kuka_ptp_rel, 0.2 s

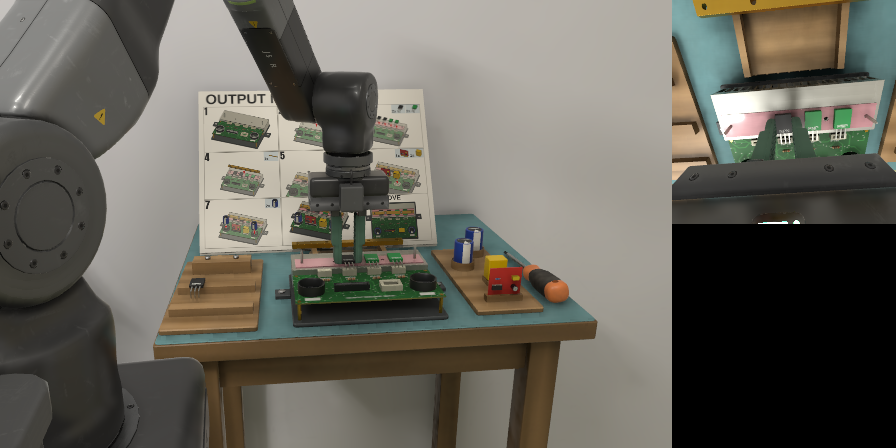R joints 33 49 87 0 44 -28, 447 -331 54, -1 0 -100, -8 -100 0, 19. Torso joints 455. Base. Camera -345 -162 360, 94 -18 -30, -19 -98 0

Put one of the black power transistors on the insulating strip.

PTP_REL {A1 0.03, A2 0.06, A3 -0.10, A4 0.11, A5 0.03, A6 -0.12}
GRIP(33.9)
